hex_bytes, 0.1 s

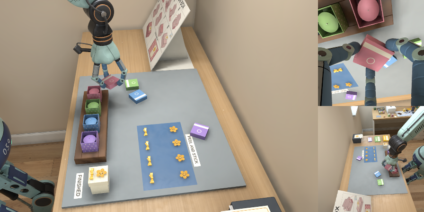R -166 558 769, 2 100 -1, 62 -1 79, 49, tips 0 -27 146, 31 17 147, -30 16 147. Base. Camera 673, 1 66 75, 100 -1 0

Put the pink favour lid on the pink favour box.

8987BF7EA7FD8095DBC32800800800800800800800800800800800800
